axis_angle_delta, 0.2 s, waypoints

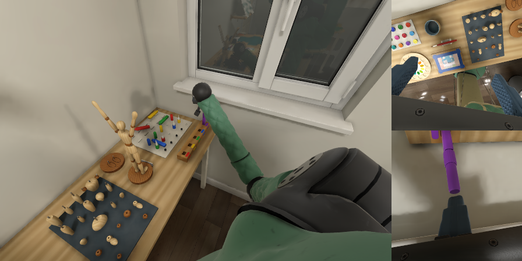R 725 -562 969, 45 -49 -74, 73 68 -1, 0. L 562 310 1411, 0 0 -100, 0 -100 0, 110. Base. Head -37 43. Camera 126 -48 1512, 58 -43 -69, -60 -80 0

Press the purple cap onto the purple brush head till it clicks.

right position: 0.0 0.0 -0.1; rotation: -0.25 0.16 0.96 0.1; gripper: 0.0
left position: -0.1 0.0 0.0; rotation: 0.71 -0.67 0.23 0.1
base: 0.0 0.0 0.0
head: 0.3 -0.2
